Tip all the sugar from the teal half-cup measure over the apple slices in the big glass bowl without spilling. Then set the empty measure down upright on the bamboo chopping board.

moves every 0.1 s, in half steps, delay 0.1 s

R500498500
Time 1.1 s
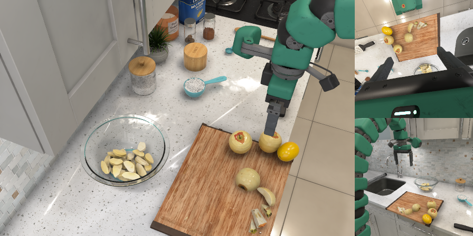C550 R552669394500600500461500408110e607610376

R499500506
R500506516502500502500
R497514534503500507500
R494524552504500511500
R489534571506500515500
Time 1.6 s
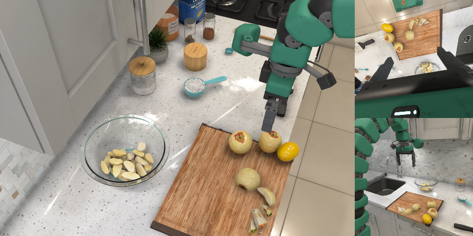C550 R551671399497600501461500408110e608611378

R485542587509500520500
R486546595511500524500
R484548595512498528500
R484544595514498530500
R481544596515500533500
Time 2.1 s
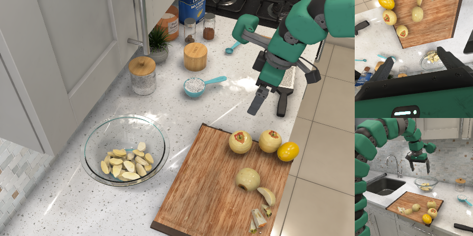C550 R547684424477597509461499408110e614615389

R482546594515500535500
R482546594515500535500
R482548592515500533500
R480548592515500533500
R480550590513498532500
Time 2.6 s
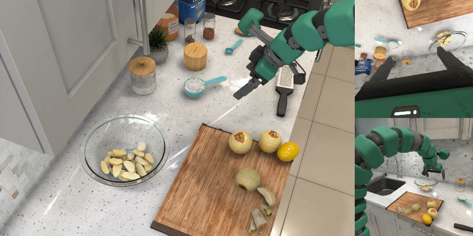C550 R541698450450584521462500408110e623624405

R478548590512500530500
R479552588512500526500
R479558584511500524500
R479560584507500519500
R478560582506500513500
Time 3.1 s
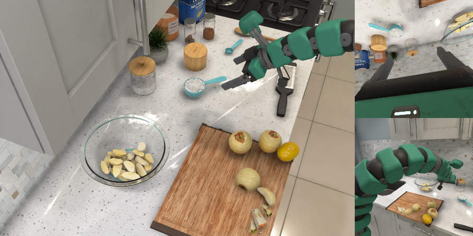C550 R535713474432568527463499407110e627642426

R476566579
R476566577504502503500
R473574569
R472578563e441572528
R472574552502504498500e433556518
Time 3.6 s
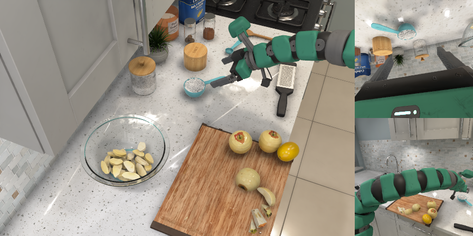C550 R528733495428564527464498407110e620666441

R474570541e437550513
R476552525e450540509
R486536514e471526506
R493518505
hold
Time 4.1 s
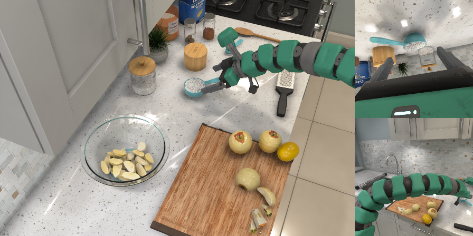C550 R522748503429565528462499407110e606679445

R500496500502500500500
hold
hold
R494498497
R486500496
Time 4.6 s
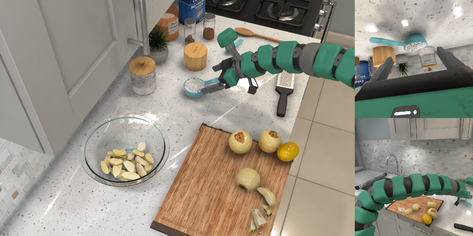C550 R522748503429564529462500407110e606679445

R476510500500502500500e471504502
R464524509500506500500
R461536514
R461534514502504500500e445536500
R470532514
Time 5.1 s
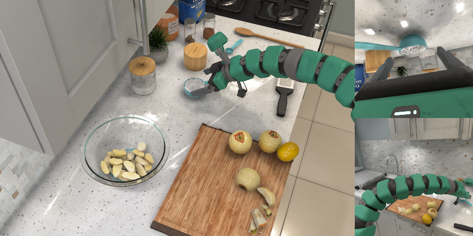C550 R513754505430564530460499408110e596684444

R476526513
R480518509
R487518506
R490508500
hold
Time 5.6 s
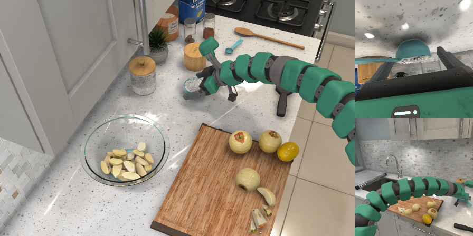C550 R507760508430564531459500409110e586692444

R502498500
hold
hold
hold
R502496500
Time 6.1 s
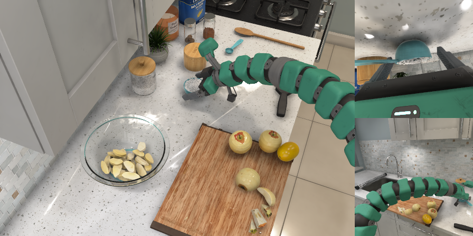C550 R507761508430564532459500409110e585693443

R504494501
hold
hold
hold
R502498500500500500460
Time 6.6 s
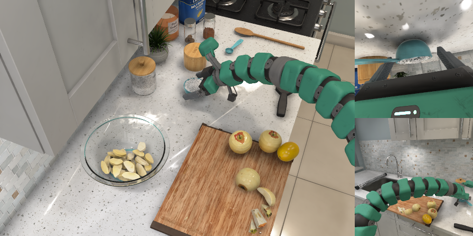C550 R507760508430564532459500409110e585692444

R502498498500500500460
R500496498500500500460
R500496500500500500460
R502498500500500500460
R502498500500500500490
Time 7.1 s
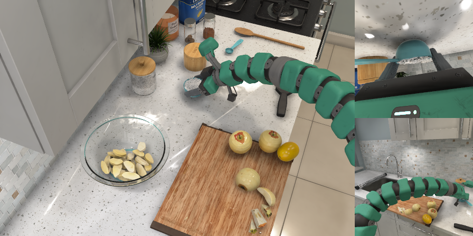C550 R507760508430564532459500409077e585692443

R502498500500500500490
R502498500500500500490
hold
hold
hold
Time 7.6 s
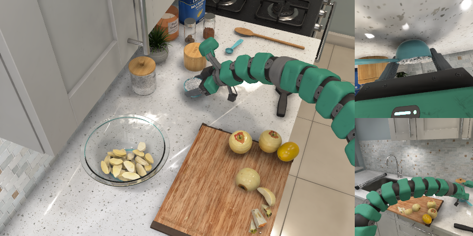C550 R507760508430564531459500409077e585692444

hold
R500490500
R500480498
R499462496
R497444493
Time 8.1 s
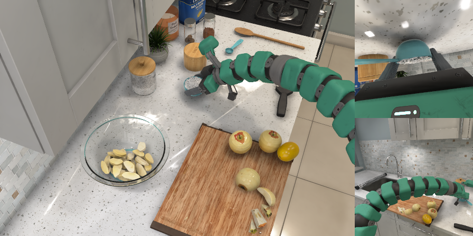C550 R507758508430564532459500409077e586691444

R492428487
R487418480500498500500
R475418462500496500500
R465420450
R457430437500496500500
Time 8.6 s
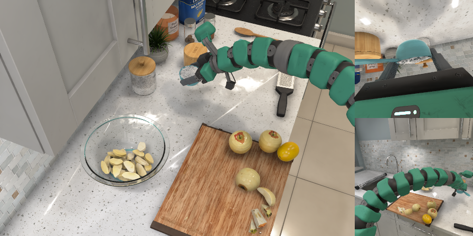C550 R502739501430564531460501408077e588676441

R452448428498496500500
R447458423498496502500
R445466421500496502500
R444478417500496500500
R444486413500496500500
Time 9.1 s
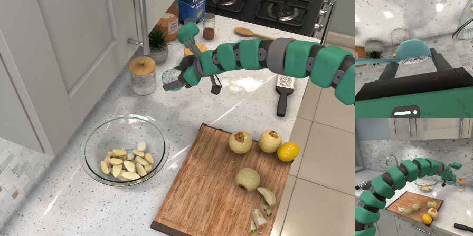C550 R488727481429564529462501407077e581664431

R444492415500496500500
R444494417498496502500
R444496417498496502500
R444500415500496500500
R444504415500496500500
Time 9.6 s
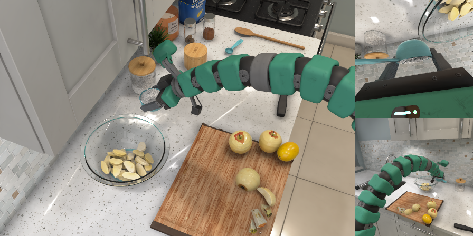C550 R472726458428565527465500406077e569661416

R446504417500496502500
R449504422500496502500
R453506426
R461506439
R471504451
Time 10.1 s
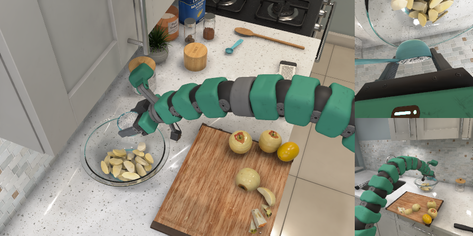C550 R457729437428565525468500405077e557663401

R482504469
R491502482500498500500
R495500491
hold
hold
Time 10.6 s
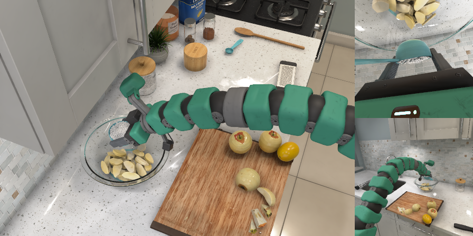C550 R453731431428565524468500405077e553666396

hold
hold
R502498500504496499500
R502502500509492497500
R500508498517486494500
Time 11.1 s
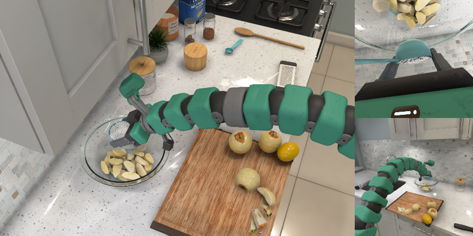C550 R453731431428565524470503405077e553666396

R498512498525478494500
R498514498532472491500
R499514496538466488500
R495512495542462488500
R495510495542462488500
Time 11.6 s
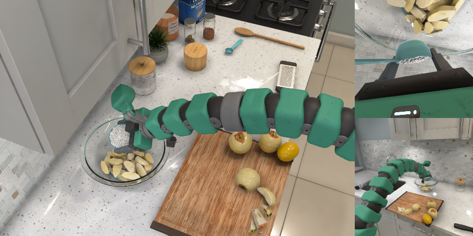C550 R452736430428565524497532405077e551668396

R497506495542464488500
R495502493542464490500
R497500495540466490500
R497498493538468490500
R497494491536472491500
